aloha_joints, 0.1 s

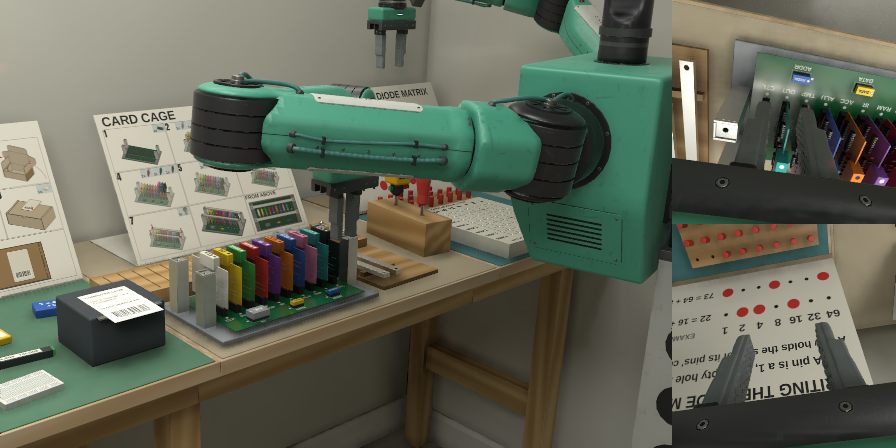R joints 122 41 -112 68 -68 100 -143, 683 -361 348, 0 0 -100, 21 98 -1, 50. L joints 98 50 -98 131 -87 86 -111, 424 182 128, 0 0 -100, 20 98 0, 22. Torso joints 568. Base. Camera -333 1298 549, 54 -79 -29, -82 -58 3
[1.717, 0.868, -1.703, 2.288, -1.520, 1.496, -1.934, 0.20, 2.135, 0.709, -1.948, 1.188, -1.188, 1.737, -2.499, 0.46, 0.568, 0.000, 0.000, 0.000]

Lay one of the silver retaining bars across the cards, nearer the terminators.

[1.757, 0.721, -1.685, 2.253, -1.461, 1.494, -1.826, 0.20, 2.136, 0.706, -1.947, 1.183, -1.187, 1.740, -2.501, 0.46, 0.566, 0.000, 0.000, 0.001]
